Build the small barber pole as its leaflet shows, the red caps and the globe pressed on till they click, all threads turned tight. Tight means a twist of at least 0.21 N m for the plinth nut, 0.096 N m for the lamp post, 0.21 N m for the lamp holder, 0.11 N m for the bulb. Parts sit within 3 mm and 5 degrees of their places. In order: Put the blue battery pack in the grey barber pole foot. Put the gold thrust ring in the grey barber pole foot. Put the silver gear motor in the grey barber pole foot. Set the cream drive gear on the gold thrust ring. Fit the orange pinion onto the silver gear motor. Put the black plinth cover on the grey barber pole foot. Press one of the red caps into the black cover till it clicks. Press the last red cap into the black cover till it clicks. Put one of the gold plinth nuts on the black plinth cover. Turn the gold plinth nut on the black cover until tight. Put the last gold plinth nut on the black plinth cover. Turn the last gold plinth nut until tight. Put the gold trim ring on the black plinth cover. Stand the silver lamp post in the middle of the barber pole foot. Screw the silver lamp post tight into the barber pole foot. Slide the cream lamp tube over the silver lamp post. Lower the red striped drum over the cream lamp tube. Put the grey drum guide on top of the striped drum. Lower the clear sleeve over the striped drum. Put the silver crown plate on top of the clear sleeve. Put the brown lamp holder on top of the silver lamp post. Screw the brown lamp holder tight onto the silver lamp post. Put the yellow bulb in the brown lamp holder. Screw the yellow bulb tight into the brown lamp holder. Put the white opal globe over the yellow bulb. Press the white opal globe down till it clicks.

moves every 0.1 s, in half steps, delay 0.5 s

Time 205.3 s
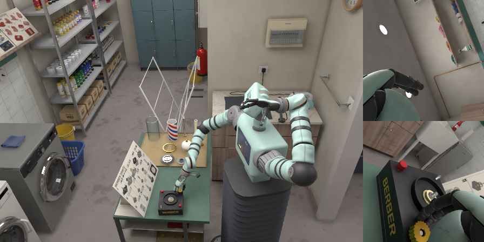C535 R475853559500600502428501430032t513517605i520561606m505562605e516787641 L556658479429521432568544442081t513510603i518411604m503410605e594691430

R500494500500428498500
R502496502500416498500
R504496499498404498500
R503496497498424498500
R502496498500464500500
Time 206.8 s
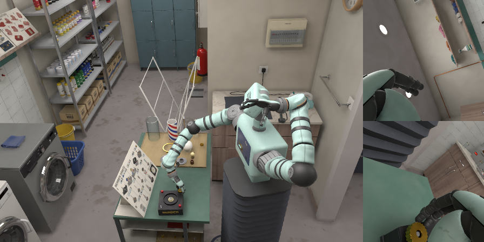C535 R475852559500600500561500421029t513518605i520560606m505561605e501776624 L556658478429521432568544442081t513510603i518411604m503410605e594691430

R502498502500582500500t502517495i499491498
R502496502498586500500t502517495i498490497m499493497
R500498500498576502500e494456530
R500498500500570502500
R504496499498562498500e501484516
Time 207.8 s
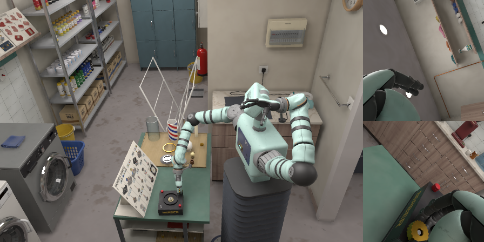C535 R475853559499600502485502401022t512522604i520557605m505557604e501766635 L556658479429521432568544442081t513510603i518411604m503410605e594691430

R500496502501604504500
R500498500500604502500
R500498500500604502500
R500496500502604502500
R500498500504602501500
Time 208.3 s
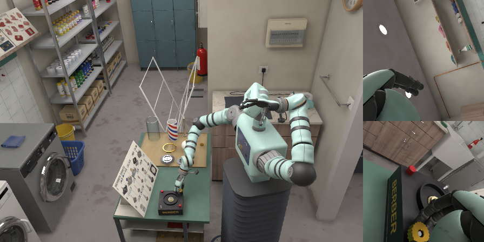C535 R475853559501600501429501430022t511522604i520556605m505557604e513784641 L556658479429521432569544442081t513510603i518411604m503410605e594691430

R500498502504602501500e546542373
R500498502502602502500
R502498502504576499500t505518495
R504498501503534497500
hold
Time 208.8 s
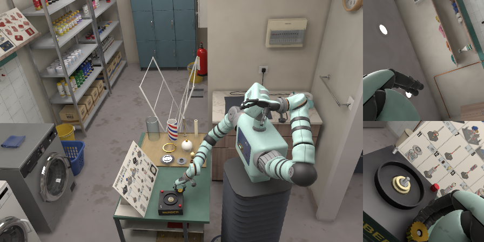C535 R475852559500600499402501520022t512521604i521556606m506557605e530807623 L556658478429521432568544442081t513510603i518411604m503410605e594691430

hold
Rt504516496
Rt502508498i499495499m500497499
Rt499500500i500499500m500501500
Rt499499500i500501500
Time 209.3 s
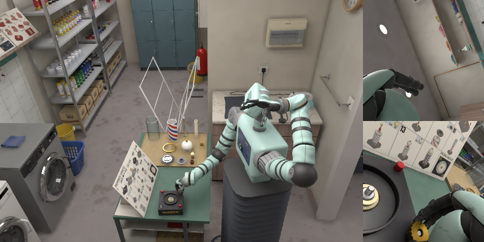C535 R475852559500600500440500580022t512522604i521556606m506558605e539813596 L556659478429521432568544442081t513510603i518411604m503410605e594691430

Rt499498500i500501500m500502500
Rt500498500i500502500m500502500
Rt500497500i500503500m500503500
hold
Ri499502500m500501500
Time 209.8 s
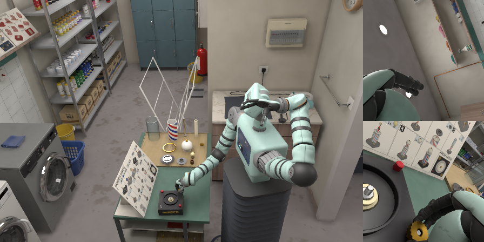C535 R475852559500600500440500580024t513521604i521557606m505558605e539813596 L556658478429521432568544442081t513510603i518411604m503410605e594691430

Ri499501499m500499500
Rm500499500
R500498502500498500500
R500498502500494500500
R498496502500468500500e482498549
R498496502500430500500
R501498504500406500500
R503500505498400498500e442450631
R501498504497400497500
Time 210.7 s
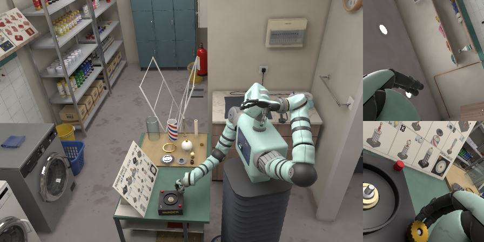C535 R475853559500600501439500579031t513517605i520561605m505561605e539813596 L556658478429521432568544442081t513510603i518411604m503410605e594691430

R500498502499400496500
R500498502500398498500e445416586
R502496502498398498500
R502496502497398497500
R502496502499398496500
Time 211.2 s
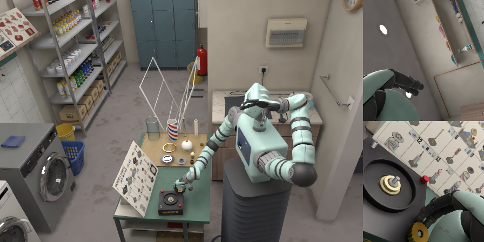C535 R475853559499600501404499527031t513517605i520561605m505561605e529808620 L556658478429521432568544442081t513510603i518411604m503410605e594691430

R498494502498426498500
hold
R498496502498492498500
R502496502500498498500
hold
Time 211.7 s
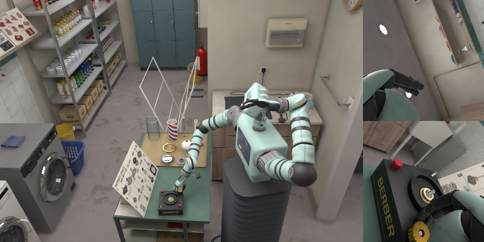C535 R475853559499600502422500437031t513517605i520561605m505561605e515786640 L556658478429521432568544442081t513510603i518411604m503410605e594691430

R502496500t500501500
Rt500505500i500496500m500496500
hold
R500496500498502500500t500505500i500496500m500496500
R500496500498504500500t500499500i500496500m500501500
